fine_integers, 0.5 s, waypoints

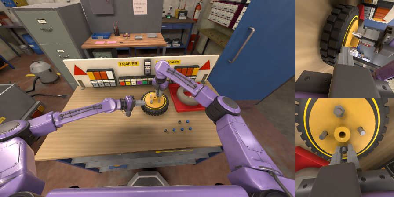R 610 -86 73, 0 0 -100, 61 80 0, 16. L 542 24 67, 38 -85 -36, 15 -33 93, 0. Base. Head -1 48. Camera 127 -2 569, 67 -1 -74, -1 -100 0
60982,-8591,7318,10047,29759,-27,1609,54155,2377,6678,19106,4028,2751,0,0,0,0,-142,8389

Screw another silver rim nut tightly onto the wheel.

60220,-8734,7289,25968,17667,-44,0,54176,2371,6097,19248,4051,2681,8,2,0,4,-143,8385
